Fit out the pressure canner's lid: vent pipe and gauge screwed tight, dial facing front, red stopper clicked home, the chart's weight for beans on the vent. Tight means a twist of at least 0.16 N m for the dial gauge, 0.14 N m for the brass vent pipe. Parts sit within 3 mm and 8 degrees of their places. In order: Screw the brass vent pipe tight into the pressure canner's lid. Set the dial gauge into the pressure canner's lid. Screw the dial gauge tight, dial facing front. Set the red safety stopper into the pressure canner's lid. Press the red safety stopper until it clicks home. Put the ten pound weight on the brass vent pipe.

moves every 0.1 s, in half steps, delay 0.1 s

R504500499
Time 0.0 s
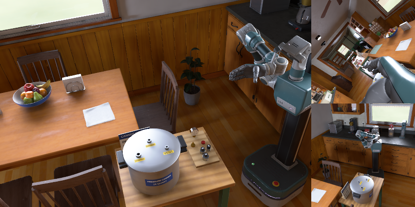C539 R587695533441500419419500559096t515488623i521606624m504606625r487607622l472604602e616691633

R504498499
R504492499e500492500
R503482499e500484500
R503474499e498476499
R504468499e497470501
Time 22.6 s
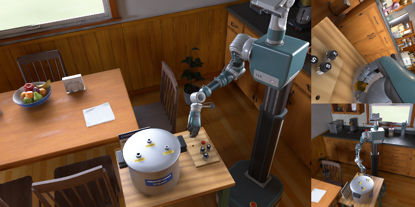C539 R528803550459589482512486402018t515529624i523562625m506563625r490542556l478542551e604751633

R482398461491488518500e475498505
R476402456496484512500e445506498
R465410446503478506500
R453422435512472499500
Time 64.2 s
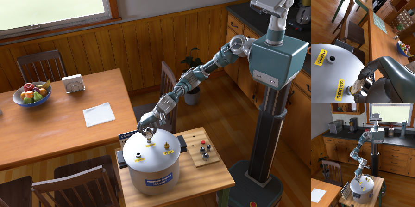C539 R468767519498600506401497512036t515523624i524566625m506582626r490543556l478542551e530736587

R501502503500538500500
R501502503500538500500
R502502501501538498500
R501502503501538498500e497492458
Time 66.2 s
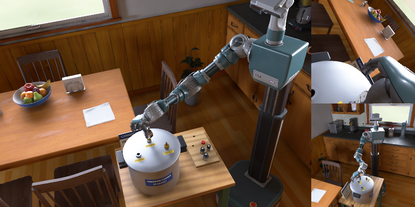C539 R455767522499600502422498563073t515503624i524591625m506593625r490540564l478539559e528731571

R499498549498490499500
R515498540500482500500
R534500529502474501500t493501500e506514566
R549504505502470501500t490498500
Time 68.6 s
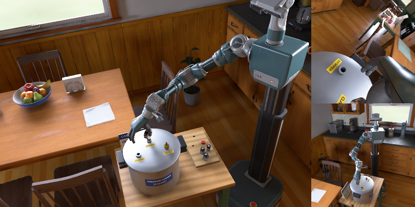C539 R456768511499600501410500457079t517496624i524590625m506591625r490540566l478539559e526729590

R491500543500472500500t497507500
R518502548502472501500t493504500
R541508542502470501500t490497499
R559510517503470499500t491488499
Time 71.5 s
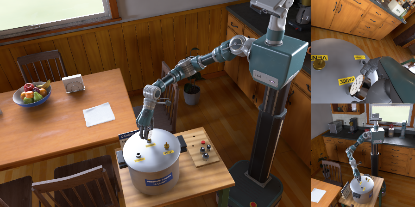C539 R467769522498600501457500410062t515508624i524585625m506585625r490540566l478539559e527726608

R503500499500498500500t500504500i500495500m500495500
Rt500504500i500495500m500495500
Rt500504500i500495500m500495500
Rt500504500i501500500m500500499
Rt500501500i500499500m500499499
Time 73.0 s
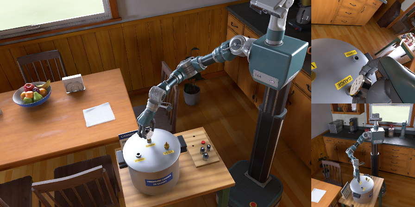C539 R467770521498600501422499438047t515516624i524578625m506579626r490540559l479540553e529729607

R504500502500564500500r500501498l500501499
R504500502499554502500
R503500504499542502500
R503500504500526500500t508535490m499479494r499501499l500501499
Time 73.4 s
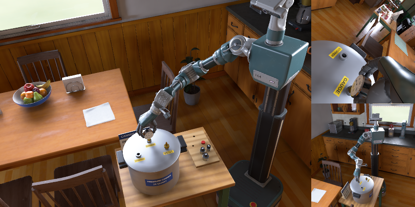C539 R467769521498600500404498474047t511516624i525577625m507580626r490541557l479541552e531734600

hold
hold
hold
R504498505t507527494i497486497m498484496r500501500
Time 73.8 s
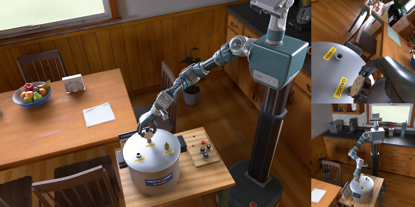C539 R467769521498600500402498481047t512516624i525577625m508580626r490542556l478542551e531734599

R504494505t502509499i499495499m499494499
R504474505t500499500i500501500m500501500r500499500
R506452505501500503500t499499500i500501500m500501500r500499500
R517440507494500515500t499498500i500501500m500501500
R534448509489500526500t500494500i500505500m500505500r500499502l500499502
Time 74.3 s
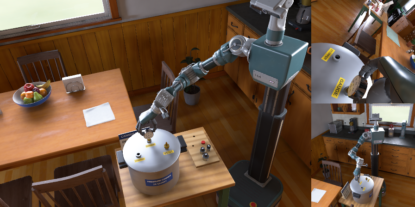C539 R467763522496600500402497481049t513515624i525578625m508581626r490542556l478542551e530733601

R555468515485498533500t502490500i499510500m499509500r500499503l500499503
R572484522484496535500t502488500i499511500m499511499r500499507l501497504
R589494529483496536500t502492500m499506499l501499505e548506586
R600496532483496536500m499501500r500500504
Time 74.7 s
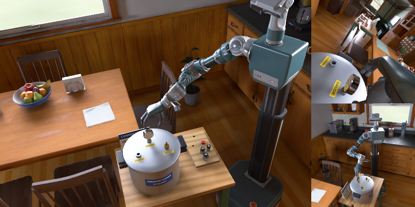C539 R478757525473596489406472481070t514504624i524589626m507591626r490540561l478539555e538735617

R608504536488496532500r500500502l500500503
R611514538491496527500t500504500i500497500m500497500r500500503l500500503
R606530540492496520500t500510500i500492500m500492500e559494569
R598548542495494513500t500512500i500488500m500488500
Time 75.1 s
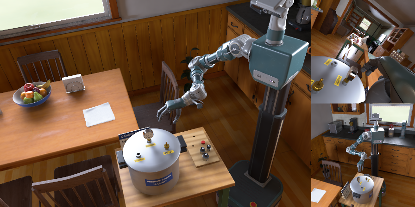C539 R499758533453586479415450482069t515505624i524589625m506590625r490540565l478539559e551735632

R584564542500494509500t500512500i500488500m500488500
R575578542503496506500t500503500i499499500m500498500l501500500
R569584541t501514498i499494499m500494498r500500498l501500498e547496536
R565588541504496502500t500501500i500496500m500496500r500500499l501500500
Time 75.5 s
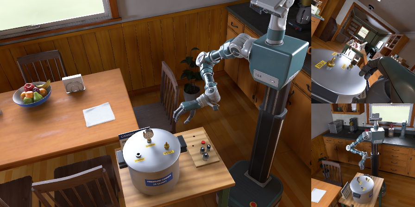C539 R516772541449583477419445479048t515516624i524579626m506579626r490540566l479539560e562735641

R563588540504496500500t500499500i500499500m500498500r500500501
R563588540508496497500t501510498i500494499m500494499r500500499l500500499
R563586540508496493500t500500501i500499500m500499500r500500501l499500500
R561586539509496491500t500508499i500495499m500495499r500500499l500500499e525498513
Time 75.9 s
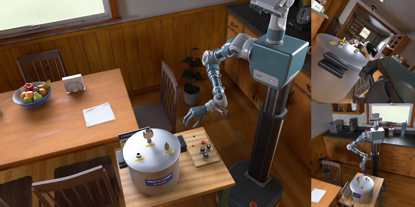C539 R530790550450584479420446475033t516524623i523573625m506573624r490540565l479539559e571735645

R561586539510496489500t499494501i500502501m500502501r500500501l500500501e519500510
R559586538509494487500
R558582535510494485500
R553572532510496485500i500501500
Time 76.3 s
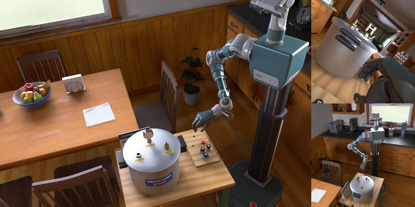C539 R542808559458589482417455469038t515521624i524573626m506574625r490540566l478539560e576736647

R544560528507496486500
R534548522507498488500
R524534515505498491500
R516522508
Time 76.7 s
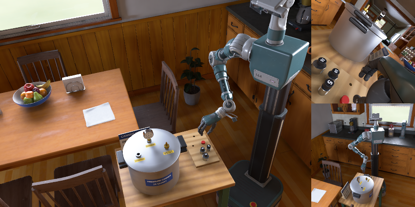C539 R551820565467593486414464465039t515519624i524574626m506574625r490540566l478539560e579737647

R508512502
R503504499501500498500
hold
hold
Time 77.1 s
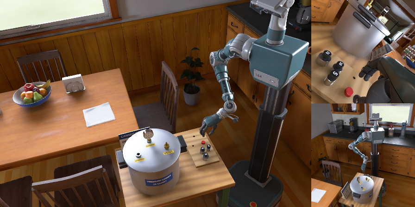C539 R553823565468594487413466464039t515519624i524574626m506574625r490540566l478539560e579737647

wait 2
R499500497
hold
R499500497
hold
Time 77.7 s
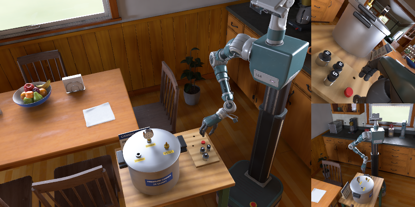C539 R552823565469594487413466464039t515519624i524574626m506574625r490540566l478539560e579737647

hold
R496506495503500495500
R492514494507500488500
R486520493510500481500
R484522492512500477500
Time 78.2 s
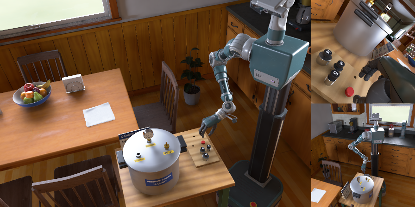C539 R551825565474596490411472463039t515519624i524574626m506574625r490540566l478539560e577737646

R482524491513500475500e460498486
R484526492511500474500
R486530493510500476500
R489536494510500481500
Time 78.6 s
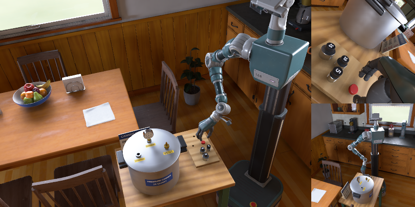C539 R548830564492600498408491462039t515519624i524574626m506574625r490540566l478539560e570738642

R494536495507500488500
R499530497t500503500i500497500m500497500
R501520498t500505500i500495500m500495500
R501510498t500505500i500495500m500495500
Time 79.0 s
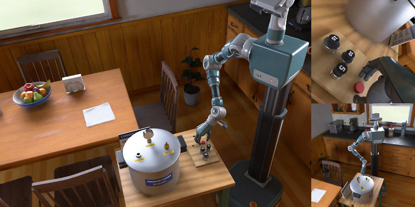C539 R547837563499600502408500462037t515521624i524573626m506572625r490540566l478539560e569741639

Rt500505500i500495500m500495500
Ri500494500m500495500
Rt501505500i500494500m500495500
Rt501506500i500494500m500495500
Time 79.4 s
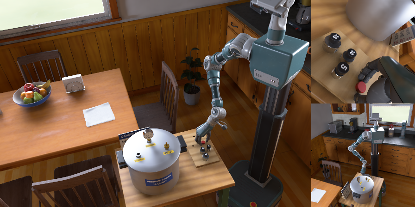C539 R547838563499600502408500462027t514524625i524566626m506566625r490540566l478539560e569741639

Ri500494500m500495500
Rt500507500i500494500m500495500
Rt500502500i500494500m500500499
Rt501508498i500497499m500496498
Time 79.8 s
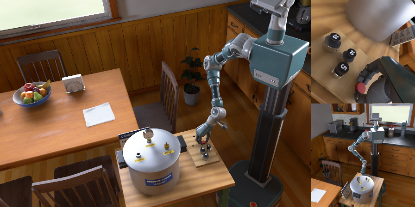C539 R547838563500600502408500462020t515525625i524560626m506562626r490540566l478539560e569740639

R502502501t502520494i498492497m499491496r500500498l501500498
R502488501t503532488i497488494m499486494r500500497
R500468500500500504500t504534486i497485493m499485493r500500497l501500497
R499452497496500512500t503533487i497484493m500484493r500500497
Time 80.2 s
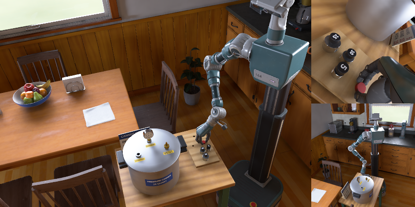C539 R547836563499600502408500462017t515528624i523559625m506562625r490540564l479539558e569739640

R497444492492500520500t503531488r500500497l501500497
R492440480487498529500r500500497e510490515
R483436468481498535500r500500497l500500498e511498508
R476430460479498536500r500500497l500500498e512502504
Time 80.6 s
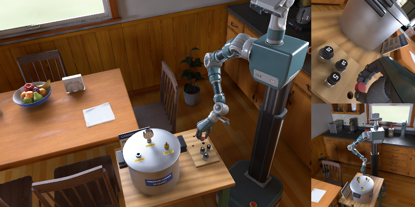C539 R545824560483598495409482462017t515528624i523559625m507562625r490540561l479539555e571737643

R472424454480498534500e508502502
R470416450480496530500r500501498l500501498e498500499
R465410446480496526500e490498497
R463408446483496520500e480498494
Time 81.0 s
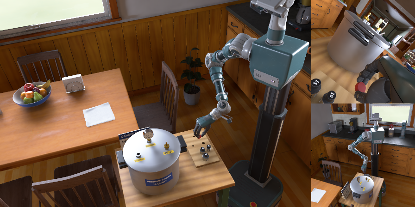C539 R538807550462590480417457464017t515528624i523559625m507562625r490540558l479540552e571738643

R462408444487496516500r499501499l500501499e473498491
R462408444491496509500e466496487
R462408444494496503500
R462408444496494500500m498483492r500502499l500501499
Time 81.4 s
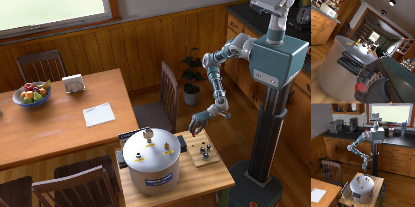C539 R529788538454584471423446466017t515528624i523559625m507562625r490541557l478541551e565738640

R458408442
R452414441498496499500e447500463
R444422439497496501500e443500459
R431432441499494502500
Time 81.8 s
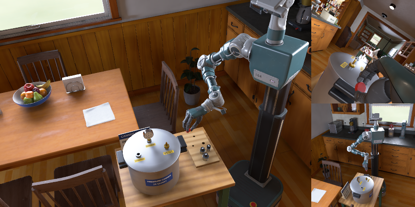C539 R520770526456584468423446465017t515528624i523559625m506561625r490543556l478542551e555738632

R420444442501496503500
R409462445504496502500
R404478447504496500500
R399494451509498496500e446484447
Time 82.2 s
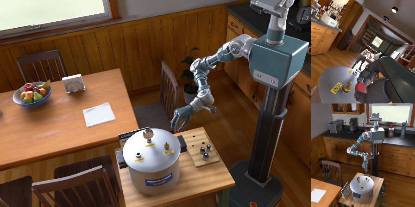C539 R501760514456584468425446462017t515528624i523559625m506561625r490543556l478542551e544738621

R396506457513498489500
R393516459518498482500
R393522462521498477500
R400522466522498471500
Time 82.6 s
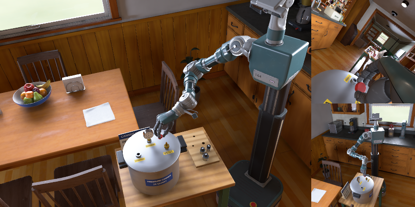C539 R479762505465591477421458456017t515528624i523559625m506561625r490543556l478542551e533734607

R410520469523496469500
R422516473521496468500
R433514476519498472500
R450512483517498477500
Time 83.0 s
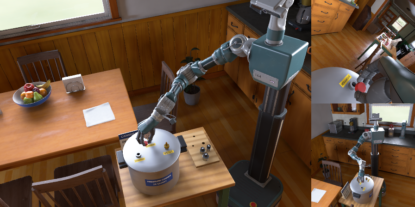C539 R461766499487599491415484449017t515528624i523559625m506561625r490543556l478542551e524727589

R464508486512498481500
R478504491509500487500
R487502495505500491500
hold
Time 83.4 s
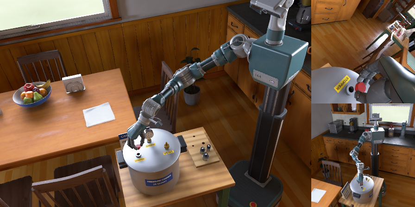C539 R454768497499600500415499448017t515528624i523559625m506561625r490543556l478542551e522723579

hold
Rt502532488
R503498499
hold
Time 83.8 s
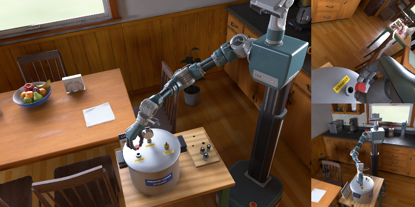C539 R453768497500600500415500448017t515528624i523559625m506562625r490543556l478542551e522723579

R503500499
R504512497
R505526496
R503534495
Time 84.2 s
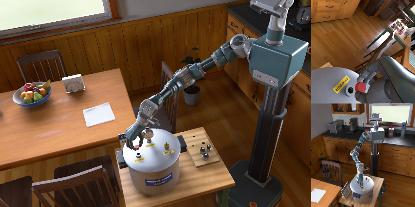C539 R453770497500600500415500448017t514528624i523559625m506562625r490543556l478542551e522724578

R502532496
R504524497
R504518500
R504514500
